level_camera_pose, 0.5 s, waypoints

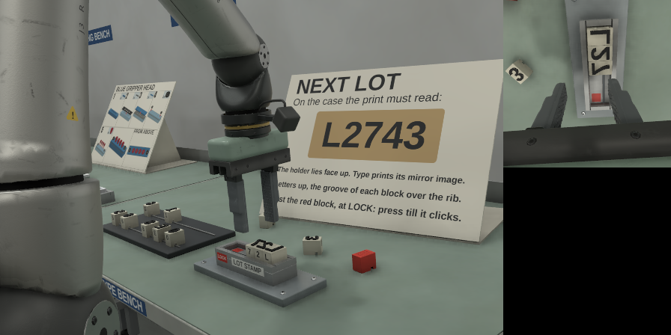R -15 217 741, 0 100 0, -75 0 -66, 47. Camera 1150, -2 19 98, 100 10 0
R496554435500600500425500434047

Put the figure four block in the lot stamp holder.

R500558485500600500444500417047
